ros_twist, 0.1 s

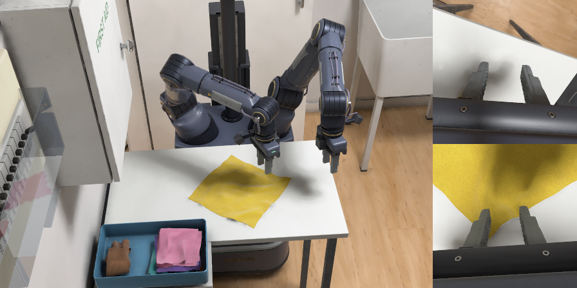R 447 84 946, 0 0 -100, -92 -40 0, 38. L 496 282 983, 8 3 -100, 96 26 8, 42. Base. Camera 1709 -53 2169, -75 -1 -66, 3 100 -5

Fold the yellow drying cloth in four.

right_twist: {linear: {x: -0.029, y: -0.137, z: 0.018}, angular: {x: 0.00, y: 0.00, z: -0.70}}
right_gripper: {position: 0.041}
left_twist: {linear: {x: 0.029, y: -0.053, z: -0.004}, angular: {x: 0.04, y: 0.05, z: -0.52}}
left_gripper: {position: 0.042}
cmd_vel: {linear: {x: 0.000, y: 0.000}, angular: {z: 0.00}}
